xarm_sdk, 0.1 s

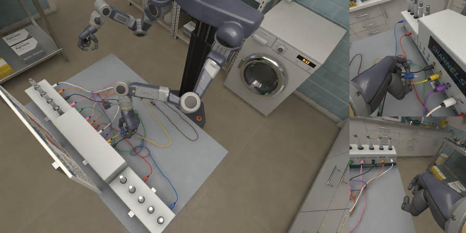R 441 -399 130, 24 35 -91, 82 -58 0, 10, tips 17 29 107, 17 65 108, 7 44 74, -10 41 66, -21 39 60. L 626 91 70, 42 -12 -90, 0 -99 13, 0, tips 16 -35 106, 24 -56 108, 6 -45 63, -10 -42 56, -22 -42 51. Base. Camera 801 469 982, -41 -25 -88, -67 73 10
right.set_servo_cartesian([441.4, -399.0, 130.4, -179.8, -25.0, 54.8])
right.set_gripper_position(88)
right.move_thumb(17.4, 29.2, 106.6)
right.move_index(17.4, 64.8, 108.0)
right.move_middle(6.5, 43.6, 73.9)
right.move_ring(-9.7, 40.7, 65.6)
right.move_little(-21.4, 38.9, 59.6)
left.set_servo_cartesian([626.5, 90.9, 70.2, 171.5, -24.7, 3.6])
left.set_gripper_position(4)
left.move_thumb(15.5, -34.7, 106.3)
left.move_index(24.2, -55.6, 107.7)
left.move_middle(6.4, -44.6, 62.9)
left.move_ring(-10.1, -42.1, 56.1)
left.move_little(-22.1, -42.1, 50.9)
base.move(0.0, 0.0, 0.0)

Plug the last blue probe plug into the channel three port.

right.set_servo_cartesian([441.5, -399.3, 130.2, -179.8, -25.0, 54.8])
right.set_gripper_position(91)
right.move_thumb(16.9, 28.8, 106.4)
right.move_index(17.6, 64.8, 107.6)
right.move_middle(6.5, 43.7, 74.1)
right.move_ring(-9.7, 40.7, 65.3)
right.move_little(-21.2, 38.9, 59.7)
left.set_servo_cartesian([602.6, 61.1, 49.5, 176.6, -24.6, 1.5])
left.set_gripper_position(0)
left.move_thumb(18.9, -47.0, 99.4)
left.move_index(20.6, -44.8, 101.3)
left.move_middle(6.5, -44.6, 62.8)
left.move_ring(-10.6, -41.5, 56.8)
left.move_little(-21.7, -42.1, 50.7)
base.move(0.1, 0.1, 0.0)
